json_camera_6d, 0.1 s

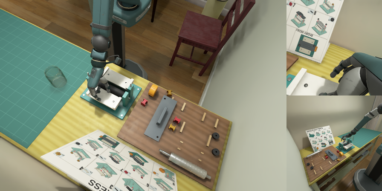R -194 -7 766, 20 65 74, -61 67 -42, 27, tips 22 18 125, 21 76 126, 6 45 83. Base. Camera 790, 9 -45 -89
{"arm": {"position": [-0.194, -0.007, 0.766], "rotation": [0.767, 0.368, -0.526, -0.612, 0.667, -0.425], "gripper": 0.027, "thumb": [0.022, 0.018, 0.125], "index": [0.021, 0.076, 0.126], "middle": [0.006, 0.045, 0.083]}, "base": [0.000, 0.000, 0.000]}

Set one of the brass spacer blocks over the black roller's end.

{"arm": {"position": [-0.194, -0.007, 0.766], "rotation": [0.767, 0.368, -0.526, -0.612, 0.667, -0.425], "gripper": 0.028, "thumb": [0.022, 0.020, 0.125], "index": [0.021, 0.075, 0.126], "middle": [0.005, 0.051, 0.094]}, "base": [0.000, 0.000, 0.000]}
